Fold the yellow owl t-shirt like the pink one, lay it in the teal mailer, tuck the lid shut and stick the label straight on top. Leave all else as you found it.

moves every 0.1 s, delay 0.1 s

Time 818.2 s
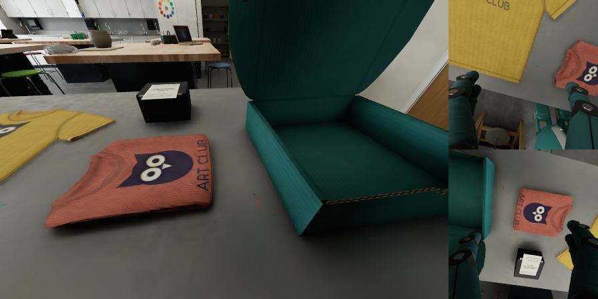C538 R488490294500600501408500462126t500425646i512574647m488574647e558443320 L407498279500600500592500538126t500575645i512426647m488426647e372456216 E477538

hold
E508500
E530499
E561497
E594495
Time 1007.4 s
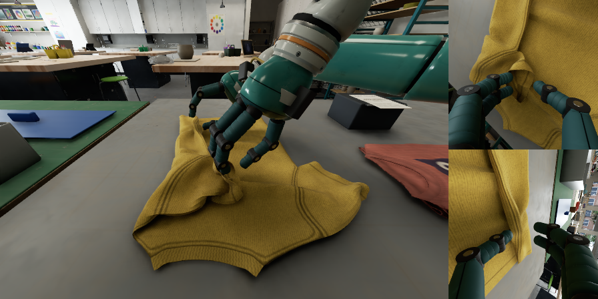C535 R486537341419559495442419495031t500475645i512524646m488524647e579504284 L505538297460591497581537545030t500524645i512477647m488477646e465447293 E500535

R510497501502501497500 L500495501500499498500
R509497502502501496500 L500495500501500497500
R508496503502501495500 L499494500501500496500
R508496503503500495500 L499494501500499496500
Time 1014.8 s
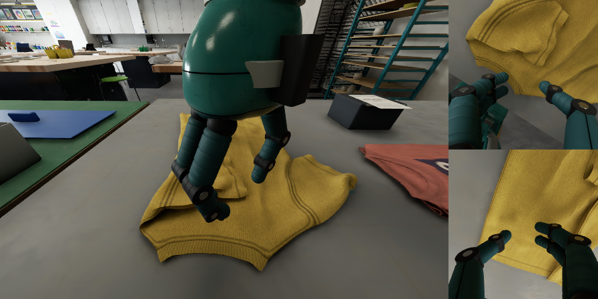C535 R515532340500600500418500443035t500473646i512525647m488525646e576474295 L504531279500600500582500557046t500533646i512470647m488469646e442434294 E500535

R524490479 L489485524500511501500
R524492479 L489488525500511500500
R524494479e530494489 L489490526500511500500
R524495479 L489492528500511500500
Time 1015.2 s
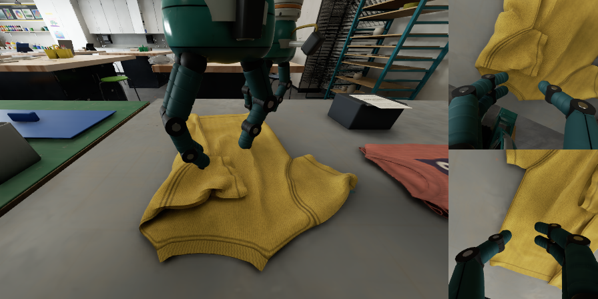C535 R525527331500600501417500444034t500473646i512525647m488525646e589472291 L500524289500600499591500542045t500532646i512470647m488469646e433433293 E500535

R523497479 L490494529500512500500
R522498480 L492496529501512500500
R520499481498500501500 L495499531501513500500
R518500482 L499500532502513500500e503505502
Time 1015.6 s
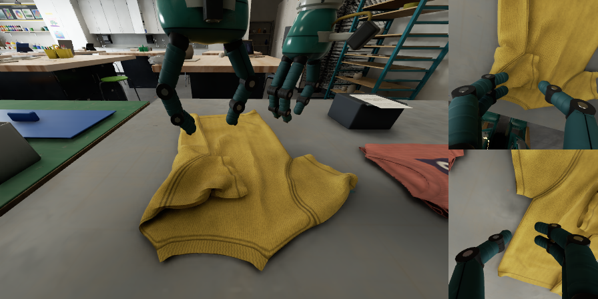C535 R536525321500600501417500444034t500473646i512525647m488525646e604470284 L495520303501600500597499523045t500532646i512470647m488469646e427435293 E500535

R517501483499500501500 L504501531502513501500
R515501484499500501500 L508500530502512500500
R514502485498500501500 L512502530502512500500
R512501487 L514502530503511500500
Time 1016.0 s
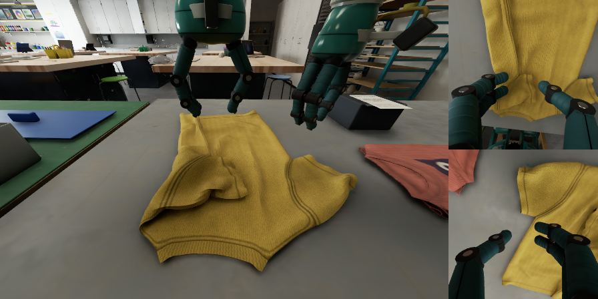C535 R543526314498600499417498444034t500473646i512525647m488525646e610470279 L497521315500600502600499507045t500532646i512470647m488469646e430438294 E500535

R511502489499500501500 L516502528502510500500
R509503489 L517501528502510500500
R508504490499500501500 L518502528502510500500
R507503492 L518502526502509500500
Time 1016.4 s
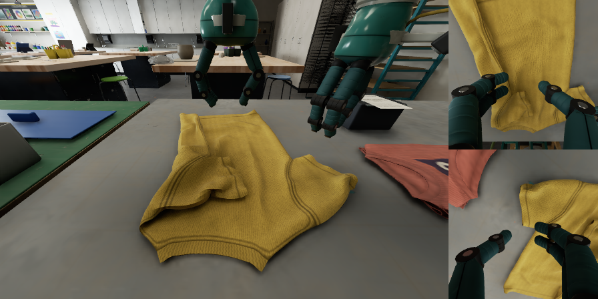C535 R547527309497600498418496444034t500473646i512525647m488525646e615469275 L503521328501600504600500490045t500532646i512470647m488469646e438443296 E500535

R505503494499500501500 L515501520502507500500
R503503496 L512501514501505499500
L506501507501503499500
L501501502501501500500
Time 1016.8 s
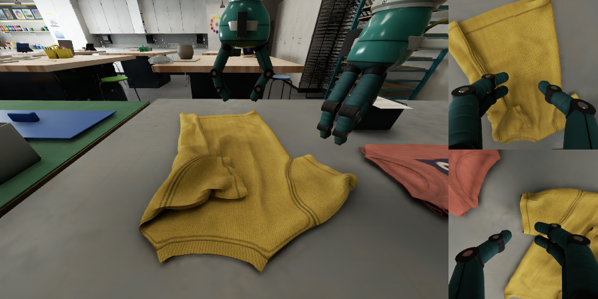C535 R550528306496600497418495444034t500473646i512525647m488525646e618469272 L510522338502600506598500479045t500532646i512470647m488469646e447447297 E500535

R500500500
hold
hold
R501502498
R502504495
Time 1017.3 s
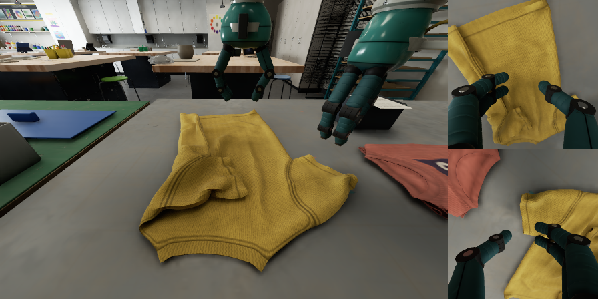C535 R550528306496600497418495444034t500473646i512525647m488525646e618469272 L510522338502600506598500478045t500532646i512470647m488469646e447447297 E500535

R503508493500500501500
R504510492
R504511492499500501500
R504512492
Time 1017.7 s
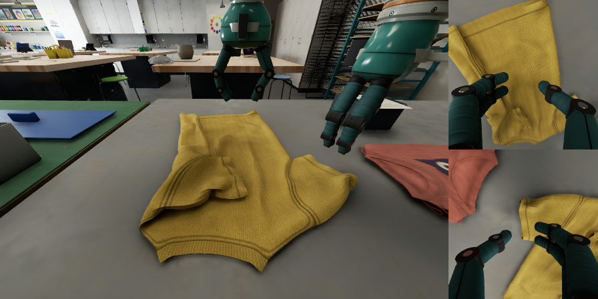C535 R551531303495600497418494444034t500473646i512525647m488525646e620470270 L510522338502600506598500478045t500532646i512470647m488469646e447447297 E500535

R503514494499500501500
R502514496
R502514498
R500514499
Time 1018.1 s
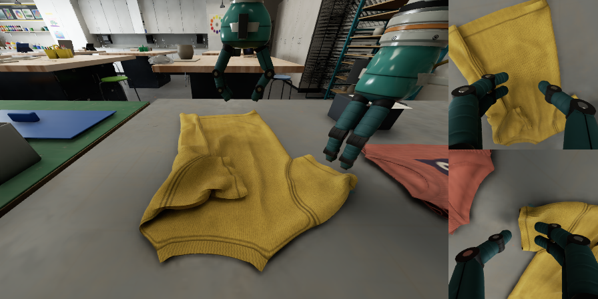C535 R552538301494600496418492444034t500473646i512525647m488525646e622473267 L510522338502600506598500478045t500532646i512470647m488469646e447447297 E500535

R500515499
R500514500
R500511500
R500508500
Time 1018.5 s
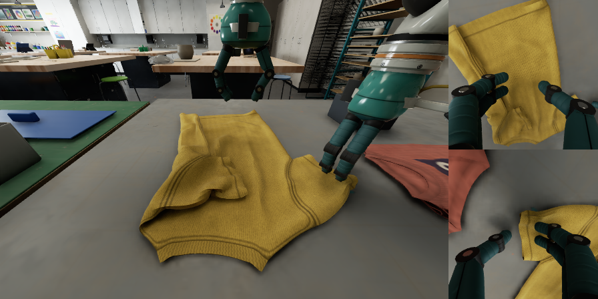C535 R552543301494600495418492444034t500473646i512525647m488525646e621476267 L510522338502600506598500478045t500532646i512470647m488469646e447447297 E500535

R500505499
hold
R500504499t500499500
hold
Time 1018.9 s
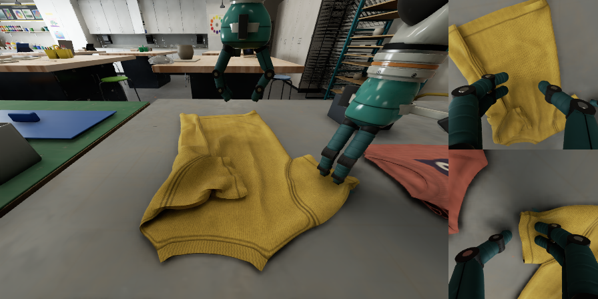C535 R553545301494600496418493444033t500474645i512525647m488525646e621477267 L510522338502600506598500478045t500532646i512470647m488469646e448448297 E500535

Rt500504500i500495500m500496500
R499504499499500501500m500495500
R499504498498500502500i500494500
R498504498t500504500i500494500m500495500
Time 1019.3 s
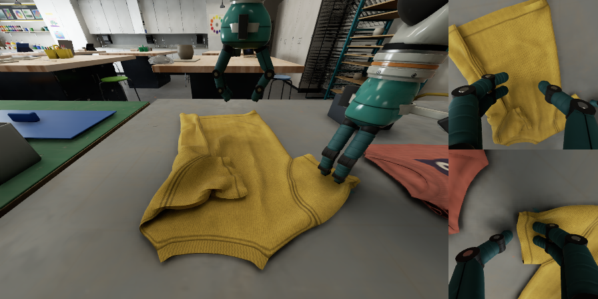C535 R553545301494600496418493444028t500476645i512521647m488521646e621476267 L510522338502600506598500478045t500532646i512470647m488469646e447448297 E500535

R498504498498500502500t500504501i500494500m500495500
R497504497i500494500m500495500
R498504497498500502500t500504501i500494500m500495500
R498504497t500505500i500494500m500495500
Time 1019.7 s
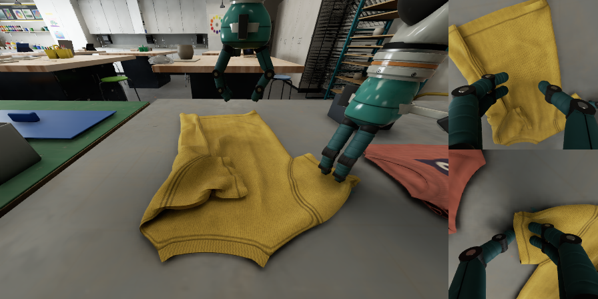C535 R552544301492600495418491444019t500479645i512515647m488516647e621477267 L510522338502600506598500478045t500532646i512470647m488469646e447448297 E500535

R498504497498500502500t500505500i500494500m500495500
R497504497t500505500i500494500m500495500
R498504498498500502500t500504500i500494499m500495500
R498503498t500504500i500494499m500495500
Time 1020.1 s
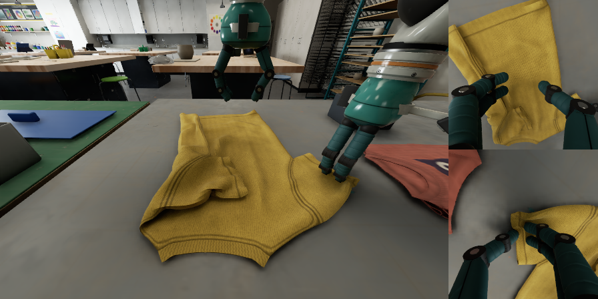C535 R551545300491599494418489444008t500485645i512509647m488511647e621477267 L510522338502600506598500478045t500532646i512470647m488469646e447447297 E500535

R498503497t500503501i500494500m500495500
R498503497499500501500t500503501i500495500m500495500
R499503498499500502500t500503501i500495500m500495500
Rt500504501m500495500
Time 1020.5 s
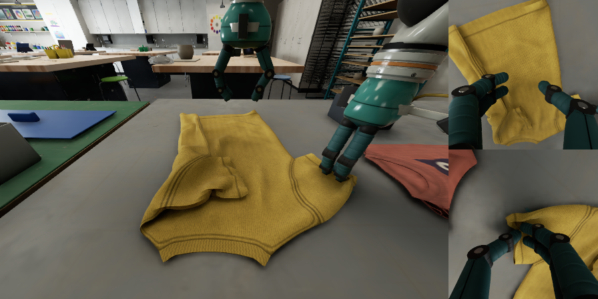C535 R550545299489599493418487444000t500489645i512503647m488505647e622477267 L510522338502600507598500478045t500532646i512470647m488469646e448447297 E500535

Rt500505500m500495499
R500504499499500500500t500506499m500496499
Rt500502499m500498499
Rt500511495i500489495m500490496
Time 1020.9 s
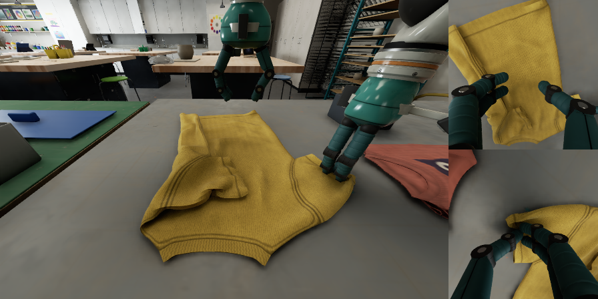C535 R550544299488599493418486444000t500491646i512503648m488504647e622477267 L510522338502600506598500478045t500532646i512470647m488469646e447447297 E500535

Rt500521488i500482490m500482490
Rt500528482i500476486m500477486
Rt500524484i500481488m500480488
Rt500521486
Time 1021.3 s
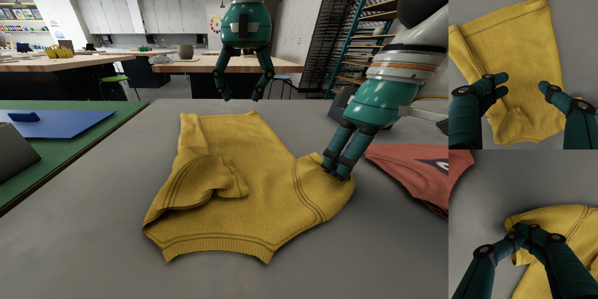C535 R550545299488599492418486444000t500498642i512497645m488496644e622477267 L510522338502600506598500478045t500532646i512470647m488469646e448447297 E500535

Rt500520487m500486491
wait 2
R501500500t500519488i500483490m500487492
R501499499500500499500t500510494i500493495m500497497
R500497499501500498500t500490501i500513501m500515502
R499495500501500498500t500477503i500521501m500526503e499494504
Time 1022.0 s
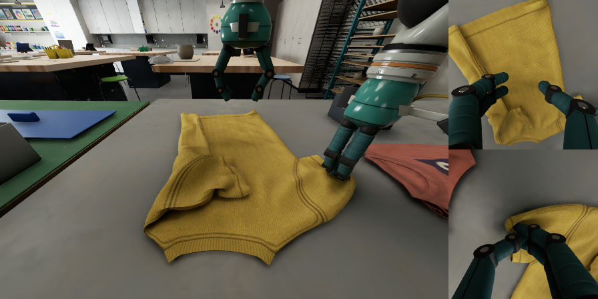C535 R550545299489599492418486444000t500499642i512497644m488495643e622477267 L510522338502600506598500478045t500532646i512470647m488469646e447447297 E500535

R499495500501500498500t500475503i500526502m500523503
R499495499501500498500t500477505
R499494500502500498500m500513501
R500494500m500508501
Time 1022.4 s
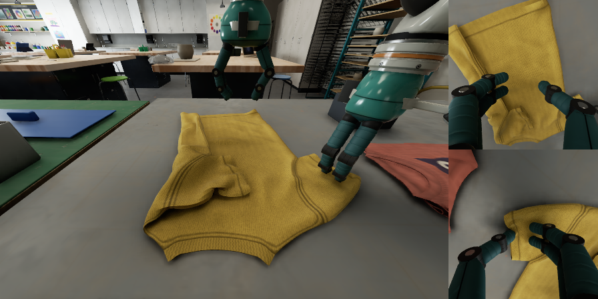C535 R550542299492600495418491444028t500476645i512522646m488518646e621474268 L510522338502600507598500478045t500532646i512470647m488469646e447447297 E500535

R500495499501500498500
R499495499501500498500
R499495499501500498500
R500495500501500498500
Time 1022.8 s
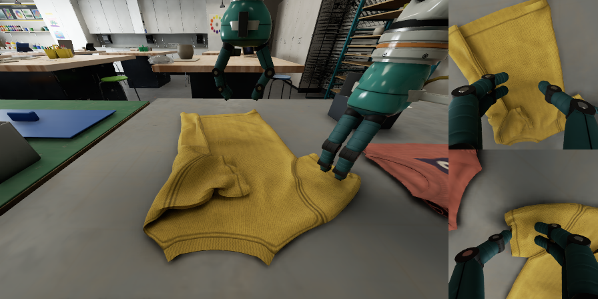C535 R550540299495600496417493444034t500474645i512525646m488525647e621474269 L510522338502600507598500478045t500532646i512470647m488469646e447447297 E500535

R499496500
R499497500501500499500
hold
hold
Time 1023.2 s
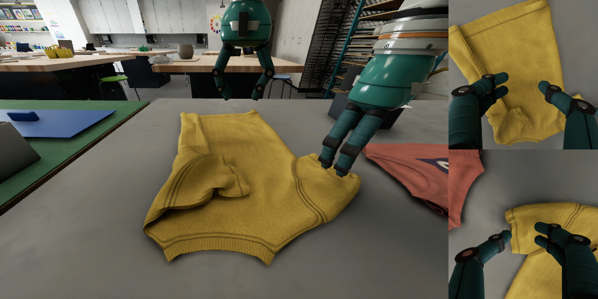C535 R550538299497600498417496444034t500474646i512525646m488525647e620473270 L510522338502600506598500478045t500532646i512470647m488469646e447447297 E500535

hold
R498501500
R496502500
R494503501
R492505501
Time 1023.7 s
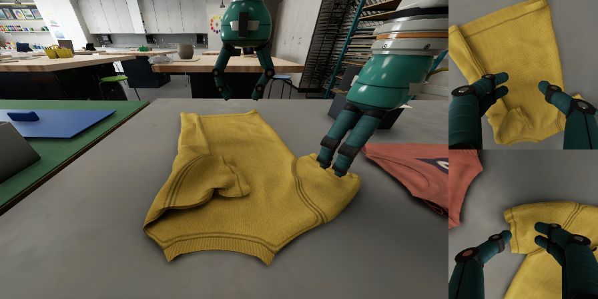C535 R549538299497600498417496444034t500474646i512525646m488525647e619473270 L510522338502600506598500478045t500532646i512470647m488469646e447447297 E500535

R493507501500500499500
R496509501
R498510500
R500510499
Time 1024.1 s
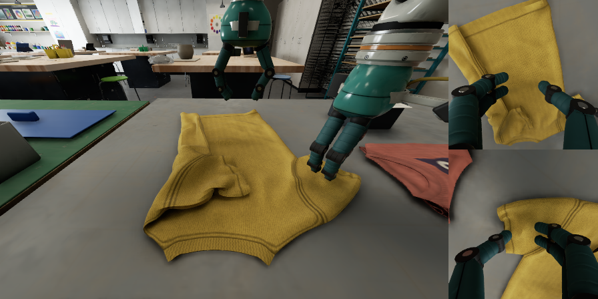C535 R546541299498600498417497444034t500474646i512525646m488525647e617476272 L510522338502600506598500478045t500532646i512470647m488469646e447447297 E500535

R500508500
R500506500
hold
hold
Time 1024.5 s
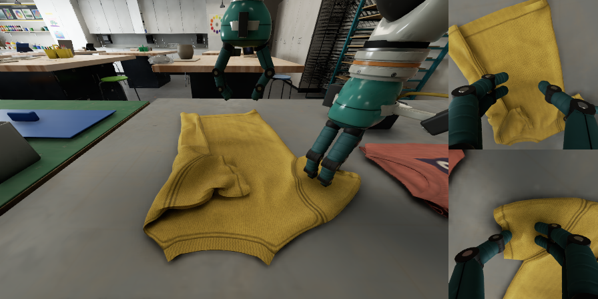C535 R546544299498600498417497444033t500474645i512525646m488525647e617478272 L510522338502600507598500478045t500532646i512470647m488469646e447447297 E500535

R500503500t500503500i500496500m500496500
Rt500504500i500495500m500495500
Rm500495500
Rt500504500i500495500m500495500
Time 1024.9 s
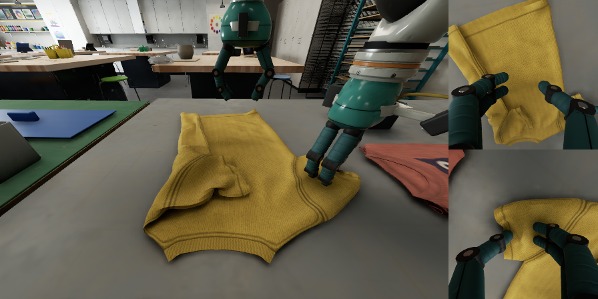C535 R546544299498600499417498444028t500477645i512522646m488522647e617478272 L510522338502600506598500478045t500532646i512470647m488469646e447447297 E500535

Rt500504501i500495500m500495500
Ri500495500m500495500
Rt500504501i500495500m500495500
Rt500504500i500495500m500495500
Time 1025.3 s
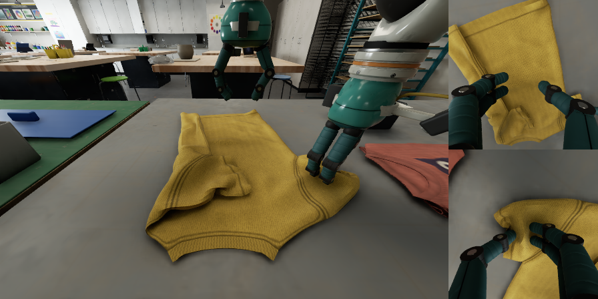C535 R546544299498600499417498444018t500481645i512517646m488517647e617478272 L510522338502600506598500478045t500532646i512470647m488469646e447447297 E500535

Rt500505500i500495500m500495500
Rt500504500i500495500m500495500
Rt500504500i500495500m500495500
Rt500504501i500495500m500495500
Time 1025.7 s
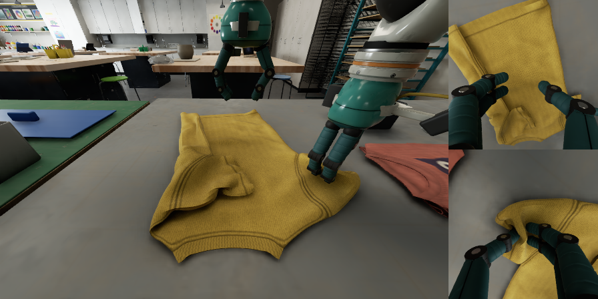C535 R546544299498600499417498444008t500487645i512511647m488511647e617478272 L510522338502600506598500478045t500532646i512470647m488469646e447447297 E500535

Ri500495500m500495500
Rt500504501i500495500m500495500
Rt500505500i500494500m500494500
Rt500500499i500494500m500494500
Rt500500499i500493499m500493499
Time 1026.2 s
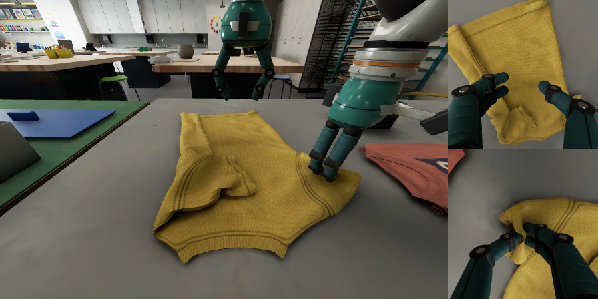C535 R546544299498600499417498444000t500490646i512507648m488507648e617478272 L510522338502600507598500478045t500532646i512470647m488469646e447447297 E500535

Rt500509497i500493497m500493497
R501504499500500500500t500520491i500487493m500487493
Rt500529484i500480488m500480488 L501500501
Rt500530482i500478487m500478487
hold
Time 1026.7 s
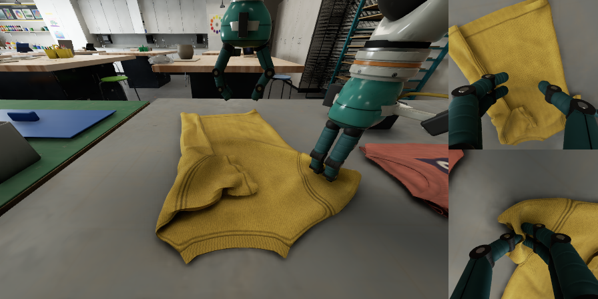C535 R546544299498600499417498444000t500490646i512505647m488504647e617478272 L510522338502600506598500478045t500532646i512470647m488469646e447447297 E500535

hold
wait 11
R500500499 L502501500
R500496499500501500500 L504501501500499500500
R499491499500502499500 L506501501
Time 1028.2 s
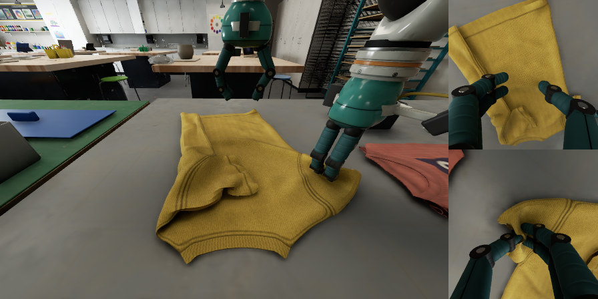C535 R546543299498600499417498444000t500491645i512504647m488504647e617477272 L511522338502600506598500479045t500532646i512470647m488469646e448447297 E500535

R498487499500502499500 L507501501500498500500
R497486500501503499500 L509503501
R497486499501503499500 L510503501500498500500
R495486499501504499500 L510503501
